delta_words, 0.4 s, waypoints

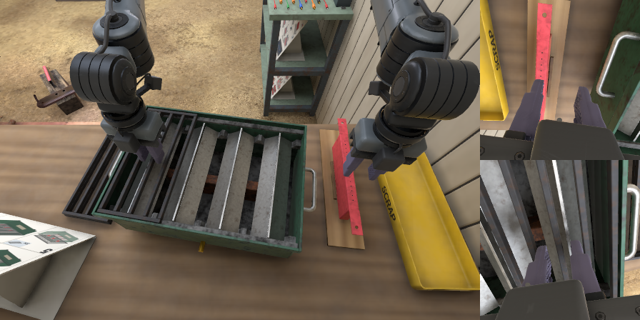R -201 449 285, 0 100 0, -98 0 18, 26. L 233 422 229, 0 100 0, -98 0 18, 38. Base. Camera 640, -1 86 51, 100 1 0

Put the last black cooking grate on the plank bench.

R left 1 down 9 close 26 L right 0
